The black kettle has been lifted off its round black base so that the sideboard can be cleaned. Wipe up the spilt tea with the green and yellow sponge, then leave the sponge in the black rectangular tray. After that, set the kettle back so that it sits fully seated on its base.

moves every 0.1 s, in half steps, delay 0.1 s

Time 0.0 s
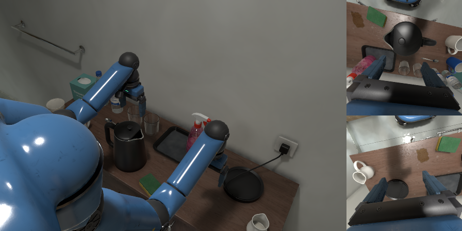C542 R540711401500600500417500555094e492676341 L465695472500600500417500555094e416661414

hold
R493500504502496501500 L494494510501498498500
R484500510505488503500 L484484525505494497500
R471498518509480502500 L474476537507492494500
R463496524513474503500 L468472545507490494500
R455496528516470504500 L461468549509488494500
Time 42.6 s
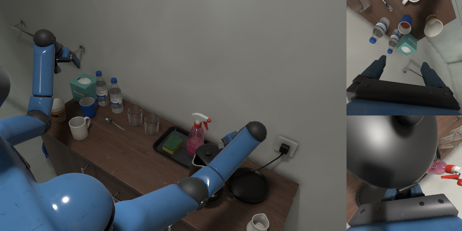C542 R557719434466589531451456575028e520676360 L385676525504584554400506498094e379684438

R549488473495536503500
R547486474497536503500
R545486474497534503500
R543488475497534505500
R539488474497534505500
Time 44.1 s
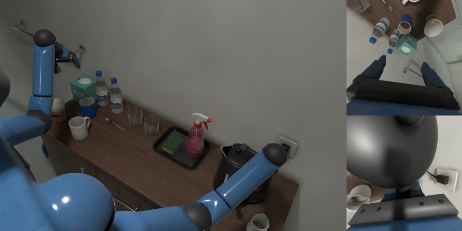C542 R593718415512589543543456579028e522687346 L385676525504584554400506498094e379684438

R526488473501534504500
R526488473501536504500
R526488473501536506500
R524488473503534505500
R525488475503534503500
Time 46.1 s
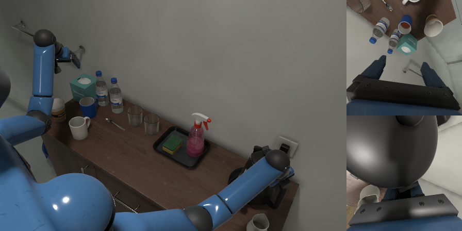C542 R609721403536589527583456535028e523688344 L385676525504584554400506498094e379684438

R494488501502500501500
R493492506498498500500
R490492511496496499500
R491490513495496497500
R490490511496498499500
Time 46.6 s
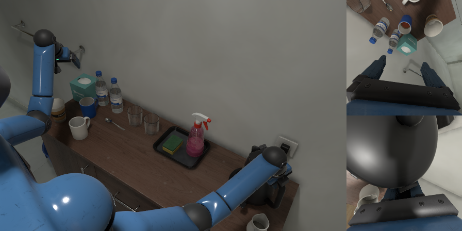C542 R609722404538590522581456539028e522687346 L385676525504584554400506498094e379684438

R493492506498498500500
R494498500
R495500497
R497502495503500503500
R497502495
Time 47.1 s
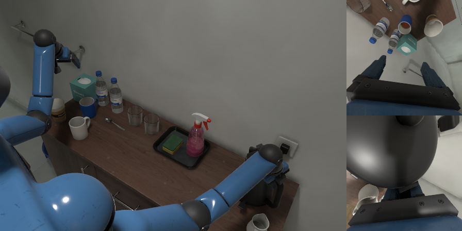C542 R608723406539590520580456542028e522686348 L385676525504584554400506498094e379684438

R492502502
R491502513
R490504519500500502500
R490504519500500502500
R492504518500500502500
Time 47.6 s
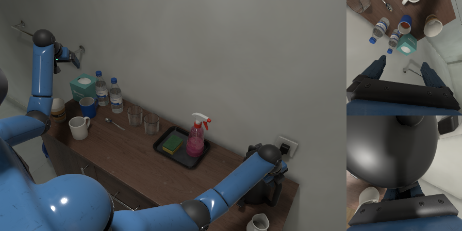C542 R608724408539589522580455540028e521686348 L385676524504584555400506498094e379684438

R493502514500500502500 L500498500
R494502508
R497500503
hold
hold
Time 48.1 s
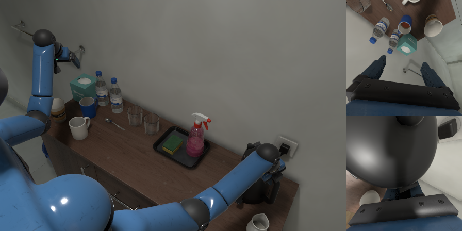C542 R607725411539589524580455539028e521685349 L385676524504584555400506498094e379684438

R496504507
R495506512500500502500
R493508514500500502500
R493508512503500503500
R496508507505502503500
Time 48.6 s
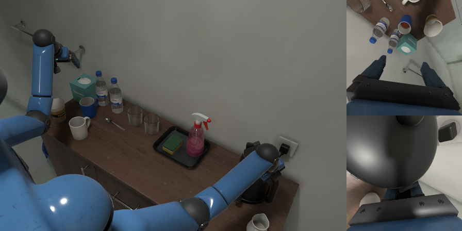C542 R606726413538589526580454539028e521685349 L385675524504584555400506498094e379684438

R498506500505500503500
R499502494505500503500
R499500494505502505500
L498498499
hold
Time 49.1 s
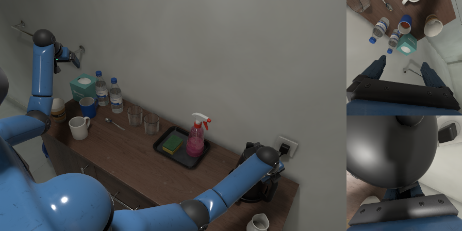C542 R606727413537588529581454536028e521686348 L385676525504584554400506498094e379684438

R498500499503500503500
hold
hold
R498504499500500502500
R495508497498500500500
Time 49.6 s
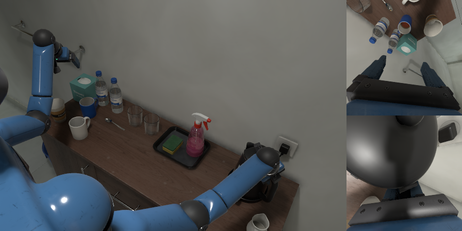C542 R606727413537588530581454536028e521686348 L385676525504584554400506498094e379684438

R493508498
R491508498499500502500 L502500500
R492504500
R494500500503498503500
R494500501
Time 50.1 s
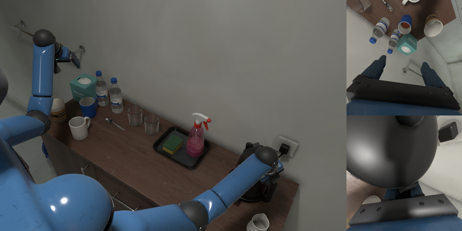C542 R605727413538588529581454536028e520687348 L385676525504584555400506498094e379684438

hold
hold
hold
R495500505
R496500507
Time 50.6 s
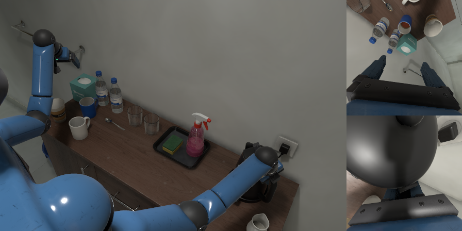C542 R605727413537588529581454536028e520687348 L385676525504584555400506498094e379684438

R497500511
R499506513498500500522
R499506511
R498504507
R499502504
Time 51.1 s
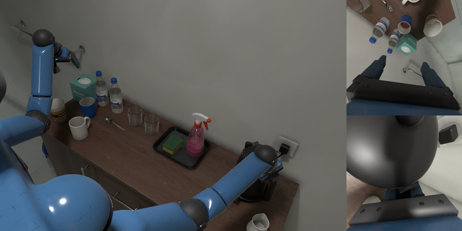C542 R605727414538588528581454537028e521686349 L385675524504584555400506498094e379684438

R499500502
R498500500
R498498500
R498494500
R498492499
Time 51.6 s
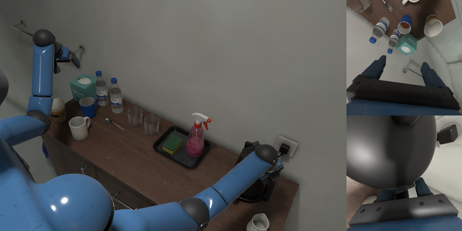C542 R606727414537588528581454537050e521686349 L385676525504584555400506498094e379684438

R494482493
R490470484
R482452478
R475436475500498500521
R468422473 L498498499
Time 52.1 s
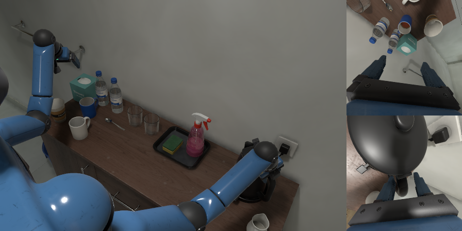C542 R603720411537588528581454537050e519688348 L385676525504584554400506498094e379684438

R465414470500500500537
R468412465
R472422464500500500540 L500500500
R480440470498500500531
R486458479
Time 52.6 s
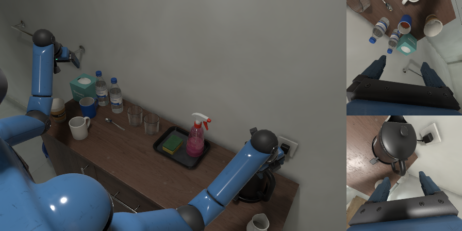C542 R594696402538588529580453537084e519690346 L385676525504584555400506498094e379684438

R493478489
hold
hold
hold
hold
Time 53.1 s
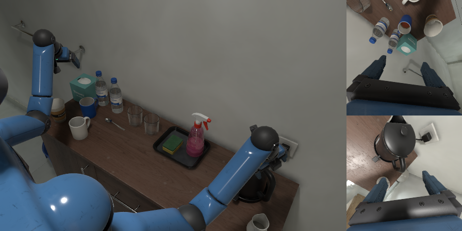C542 R593693400538588528581454537094e519689346 L385676525504584554400506498094e379684438

hold
hold
hold
hold
hold
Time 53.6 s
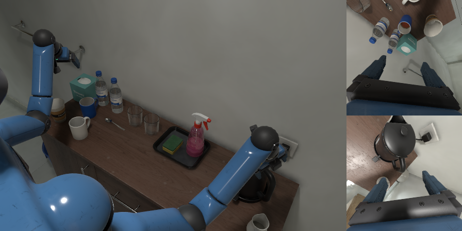C542 R593693400538588528581454537094e519689346 L385676525504584555400506498094e379684438

hold
hold
hold
hold
hold
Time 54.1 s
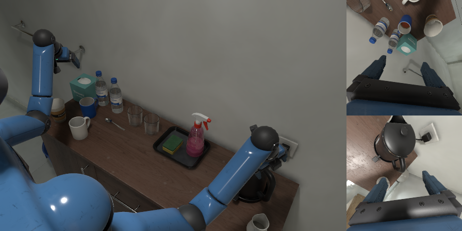C542 R593693400538588528581454537094e519689346 L385676525504584554400506498094e379684438

done
